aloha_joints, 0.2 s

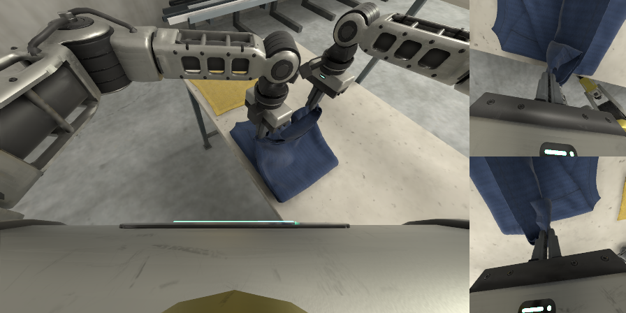R joints 78 47 -84 90 82 -88 -81, 488 -246 973, 0 0 -100, 83 55 0, 5. L joints 83 2 -93 89 83 -87 31, 375 -75 972, 0 0 -100, -83 -55 0, 2. Torso joints 484. Base. Head 0 62. Camera 104 0 1338, 47 0 -88, 0 -100 0
[1.447, 0.031, -1.623, 1.557, 1.453, -1.512, 0.546, 0.02, 1.370, 0.822, -1.466, 1.575, 1.432, -1.528, -1.406, 0.04, 0.484, 0.000, 0.000, 0.000, -0.001, 1.082]

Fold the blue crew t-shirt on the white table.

[1.447, -0.008, -1.625, 1.533, 1.445, -1.512, 0.535, 0.00, 1.361, 0.877, -1.459, 1.609, 1.433, -1.525, -1.391, 0.06, 0.484, 0.000, 0.000, 0.025, -0.001, 1.082]
